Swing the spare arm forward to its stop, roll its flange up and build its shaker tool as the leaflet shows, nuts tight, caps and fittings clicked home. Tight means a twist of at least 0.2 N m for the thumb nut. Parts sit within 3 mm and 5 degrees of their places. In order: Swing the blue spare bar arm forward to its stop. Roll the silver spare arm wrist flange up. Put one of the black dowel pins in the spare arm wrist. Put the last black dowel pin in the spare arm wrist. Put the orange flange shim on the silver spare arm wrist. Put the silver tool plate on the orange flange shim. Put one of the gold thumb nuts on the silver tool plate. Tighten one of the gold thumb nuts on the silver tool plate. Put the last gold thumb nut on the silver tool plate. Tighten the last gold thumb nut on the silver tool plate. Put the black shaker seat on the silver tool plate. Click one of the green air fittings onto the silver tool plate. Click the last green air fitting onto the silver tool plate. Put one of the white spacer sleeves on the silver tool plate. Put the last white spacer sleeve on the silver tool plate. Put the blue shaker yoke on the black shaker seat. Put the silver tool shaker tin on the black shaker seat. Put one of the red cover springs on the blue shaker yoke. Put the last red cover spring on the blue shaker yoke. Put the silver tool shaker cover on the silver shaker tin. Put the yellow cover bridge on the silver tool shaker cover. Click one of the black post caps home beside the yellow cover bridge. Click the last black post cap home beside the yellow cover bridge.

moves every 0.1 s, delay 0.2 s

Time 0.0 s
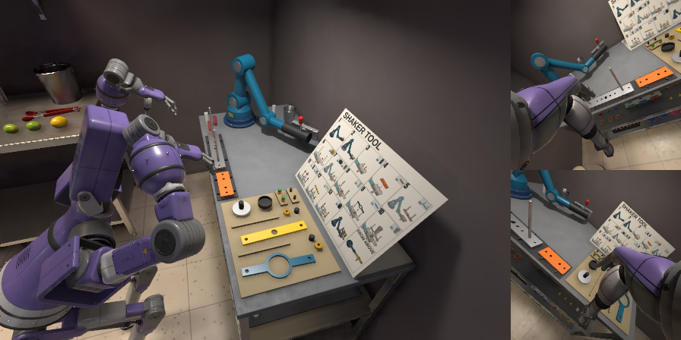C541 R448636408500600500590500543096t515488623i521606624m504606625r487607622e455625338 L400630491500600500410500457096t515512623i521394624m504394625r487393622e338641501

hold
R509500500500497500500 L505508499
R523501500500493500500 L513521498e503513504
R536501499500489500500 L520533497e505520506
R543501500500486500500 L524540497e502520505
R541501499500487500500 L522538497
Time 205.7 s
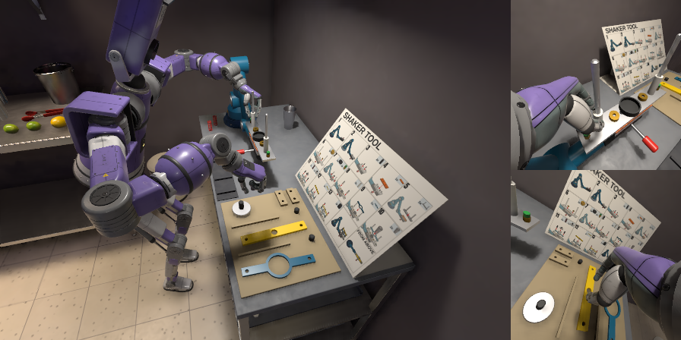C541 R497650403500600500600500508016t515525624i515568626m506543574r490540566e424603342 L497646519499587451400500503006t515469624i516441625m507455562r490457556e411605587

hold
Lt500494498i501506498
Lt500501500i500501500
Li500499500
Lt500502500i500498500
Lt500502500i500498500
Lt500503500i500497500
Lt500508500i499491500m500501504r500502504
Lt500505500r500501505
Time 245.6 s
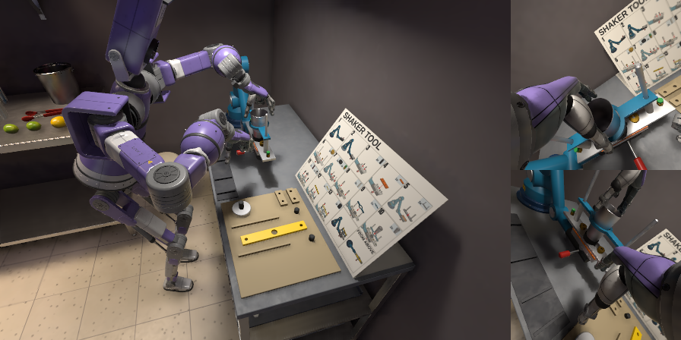C541 R482651451500600500571500570095t515491624i523598627m506603625r490541566e449605360 L503629493500600498403500476096t515509624i524398626m506398625r490460566e454592559

hold
L498496501500501500500
L495489503499502500500
L494485504499502500500
L494485504499502500500
L495489503
hold
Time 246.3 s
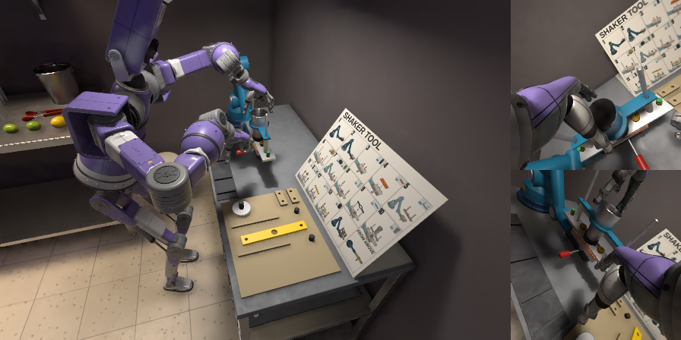C541 R482651451500600500571500570095t515491624i523598627m506603625r490541566e449605360 L501625494500600497402500478096t515509624i524398626m506398625r490460566e452590561

L500499500
hold
hold
Li499500500m500501500
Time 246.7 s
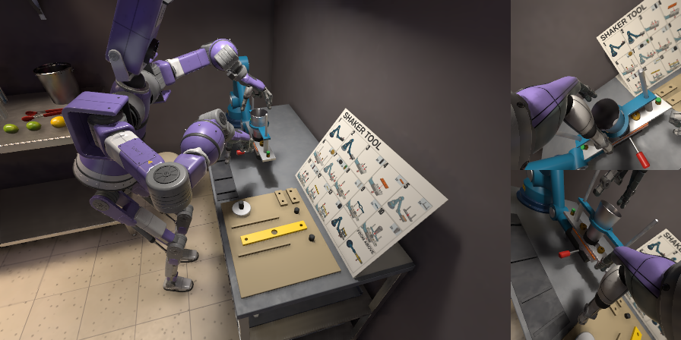C541 R482651451500600500571500570095t515491624i523598627m506603625r490541566e449605360 L500623495500600497402499479096t515509624i524398626m506398625r490460566e452590562

Lt500501500i497499500m499515499
Lt500502500i494497499m498543485
Lt500503499i493497498m499554461
Li494497498m501540453
Li497498499m502517465
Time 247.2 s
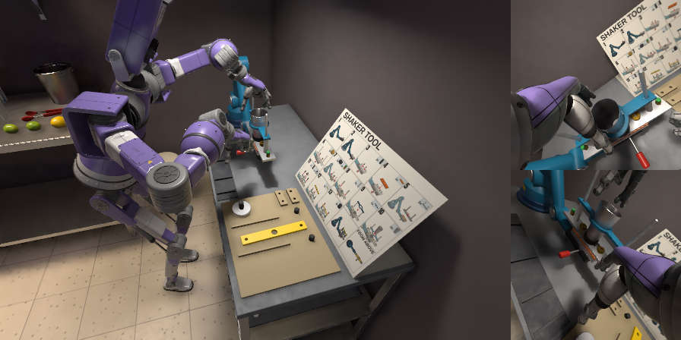C541 R482651451500600500571500570095t515491624i523598627m506603625r490541566e449605360 L500623495500600497402499479077t515510624i518396625m505439610r490460566e452590562

hold
Lm500501495
hold
hold
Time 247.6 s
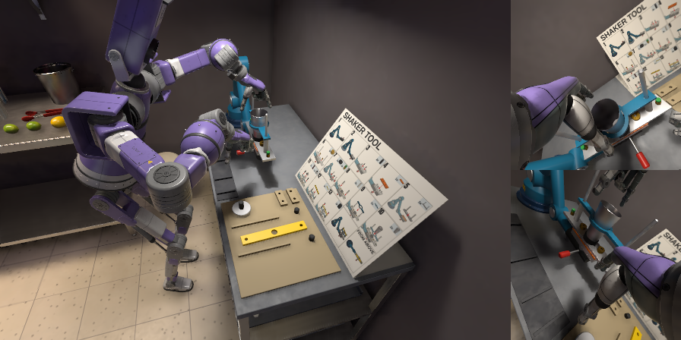C541 R482651451500600500571500570095t515491624i523598627m506603625r490541566e449605360 L500623495500600497402499479072t515512623i515394624m506456575r490460566e452590562

L488494510497505501500t500490502i500505502
L476488521495510502500t500485502i500511502
L467485530493513502500t500485501i500512502
L464484533493515502500t500490499i500513500e445500540
L462484535492516503500t500492499i500510499e438503537
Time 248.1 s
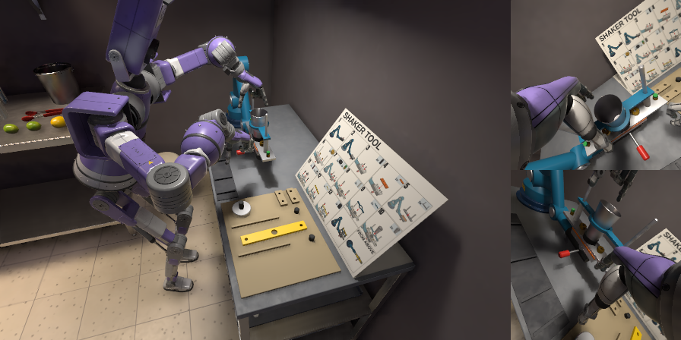C541 R482651451500600500571500570095t515491624i523598627m506603625r490541566e449605360 L494619500498600492401497489057t515501625i515402626m506456574r490460566e441591572

L463488534492515503500t500489500i500510500e437507531
L464499537492515503500t500486500i500511500
L467510538493514502500t500488500i500513500
L469518539493513502500t500501500i500501500
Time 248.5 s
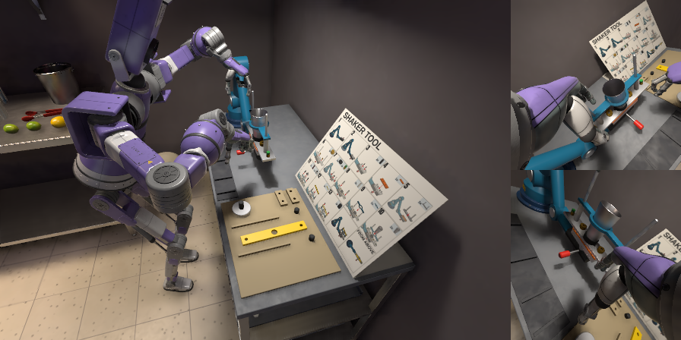C541 R482651451500600500571500570095t515491624i523598627m506603625r490541566e449605360 L478614515492598482401494511038t515489624i516416625m506456574r490460566e414593586

L471523539494512502500t500497499i500505499m500500499r500500499
L473525538494511502500t500501500i500502500m501500500r500500501
L473526537495511502500t500497500i500505500r500500501e451505494
L474529536495511502500t500501500i499500500
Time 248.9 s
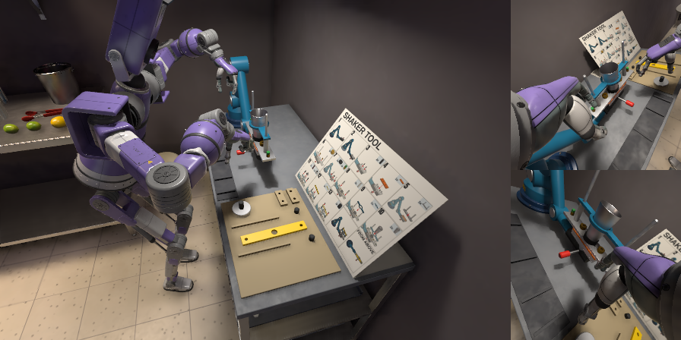C541 R482651451500600500571499570095t515491624i523598627m506603625r490541566e449605360 L464622531486596475405494530028t515482624i516423625m506456574r490460566e384596588

L475532534495511502500t500495500i500504500m500500499r500500499
L477535531495511502500t500499500i500502500m499500500r500500499
L479538529495511502500t500498500i500503500
L480541528495511502500t500494499i500507499m500500499r500500498
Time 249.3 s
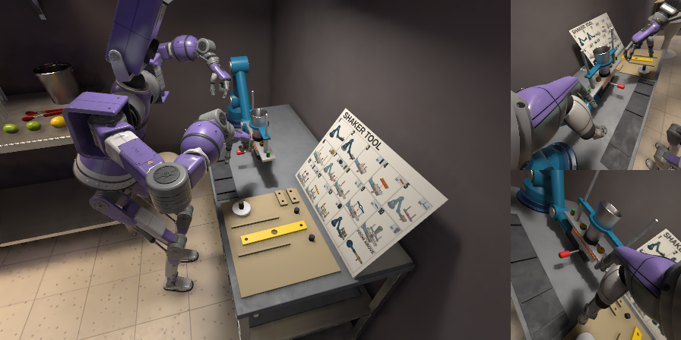C541 R482651451500600500571500570095t515491624i523598627m506603625r490541566e449605360 L453635546479593470411494545023t515480624i515427625m507456574r490460566e370597585

L480541527496511501500t500499500i499500500m500500501r500500501e497506499
L479541527496511501500i500498500r500500501e500508500
L480541527495510502500m500500501
L480542527495510502500
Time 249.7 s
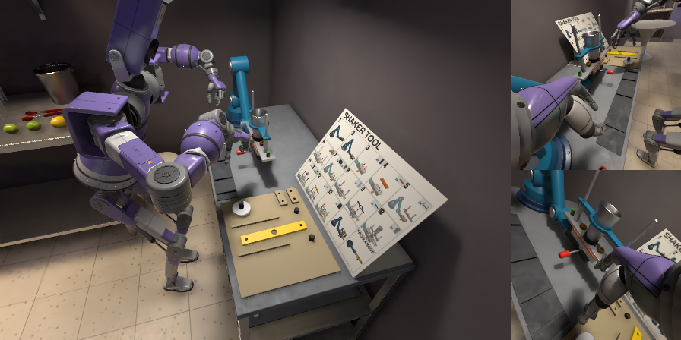C541 R482651451500600500571499570095t515491624i523598627m506603625r490541566e449605360 L444652557472590467419497559018t515477624i515431625m506457574r490460565e368599585

L482540525496510501500
L487537517498507501500
L493531509500504501500
L497517503
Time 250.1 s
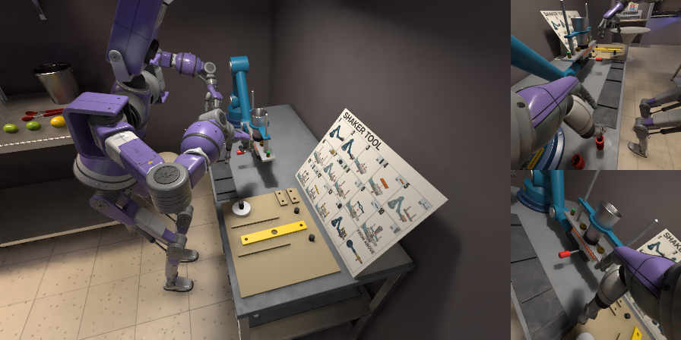C541 R482651451500600500571500570095t515491624i523598627m506603625r490541566e449605360 L436669568465587464429500570021t515478624i515427625m506456574r490460566e374601586

L499506501
hold
hold
L501509501
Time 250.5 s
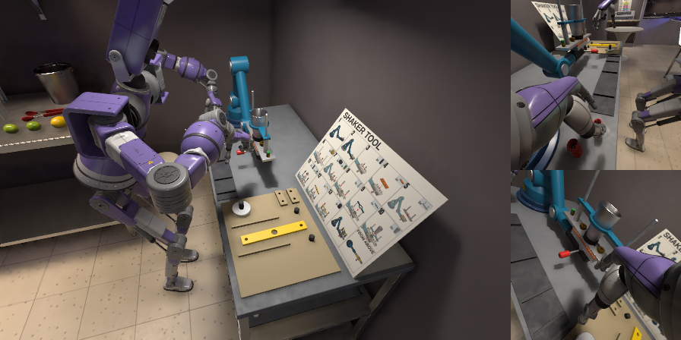C541 R482651451500600500571500570095t515491624i523598627m506603625r490541566e449605360 L435675570464587465430499571021t515478624i515427625m506456574r490460566e376601587

L501519501
L500522501
L500518500500500499500
L500510500
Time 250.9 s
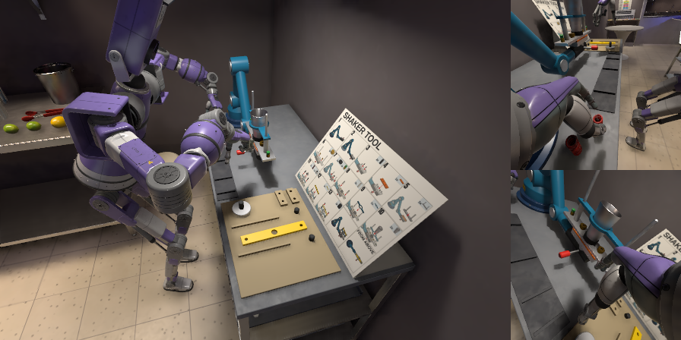C541 R482651451500600500571500570095t515491624i523598627m506603625r490541566e449605360 L435682570464586465430499571021t515478624i515427625m506456574r490460566e380602588

L500504500
L500501500500500500500
L500500500
Lt500497500i500502500
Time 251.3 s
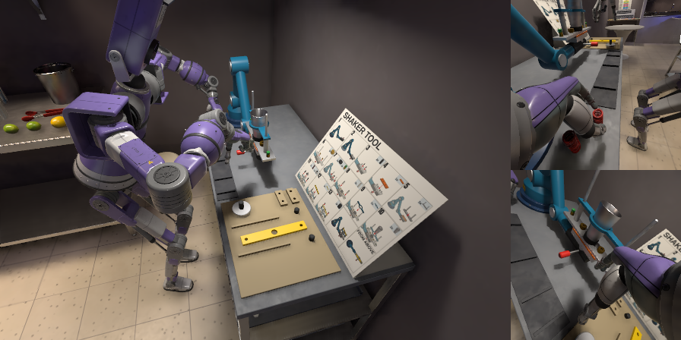C541 R482651451500600500571500570095t515491624i523598627m506603625r490541566e449605360 L435685570464587465430500571021t515478624i515427625m506456574r490460566e381602588

Lt500495500i500504500
hold
Lt500496500i500504500
Lt500496500i500504500
Li500504500
